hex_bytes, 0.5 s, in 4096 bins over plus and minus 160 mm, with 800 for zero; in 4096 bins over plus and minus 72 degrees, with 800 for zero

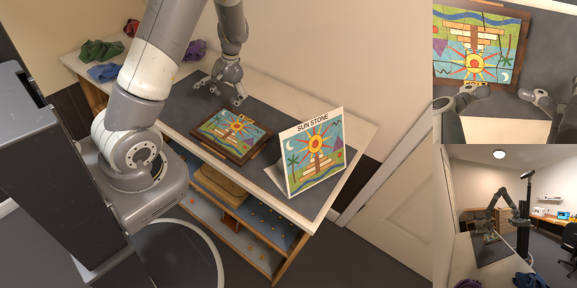R 53 648 825, -4 100 4, -82 -5 57, 47, tips 0 -36 159, 30 124 158, 0 34 160, -30 121 161. Base. Camera 1570, 2 74 67, 100 -3 0

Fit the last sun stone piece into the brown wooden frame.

A767AE337804801800AF6800800800800800800800800800800800800800800800
